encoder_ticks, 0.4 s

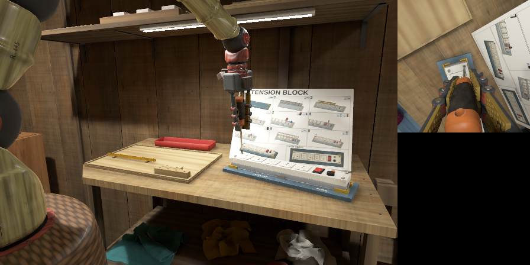R joints 4 24 23 71 0 55 96, 731 -50 957, 11 -1 -99, 98 -18 11, 27. Torso joints 140. Base. Camera -48 -530 1130, 74 64 -21, 65 -76 -2
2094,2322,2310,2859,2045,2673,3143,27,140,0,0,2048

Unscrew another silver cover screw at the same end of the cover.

2095,2329,2309,2853,2049,2675,2541,0,140,0,0,2048
